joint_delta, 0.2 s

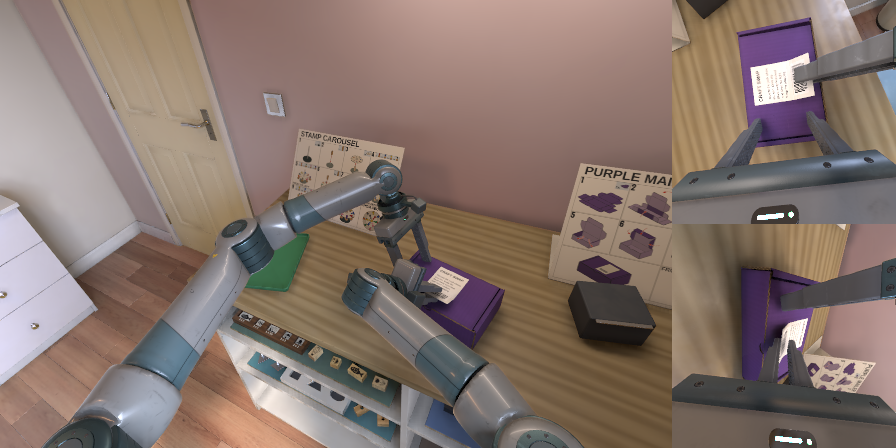R joints 91 -12 -91 76 -140 88 173, 730 213 89, 78 -1 -63, 63 11 77, 14. L joints 90 39 -77 62 100 -89 -56, 766 296 84, 9 -34 -94, -99 -17 -3, 83. Torso joints 594. Base. Camera 258 -119 755, 44 65 -62, 78 -62 -10

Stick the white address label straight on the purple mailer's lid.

R486510542550483555493501 L490502498507492510501501 T498 B500500500
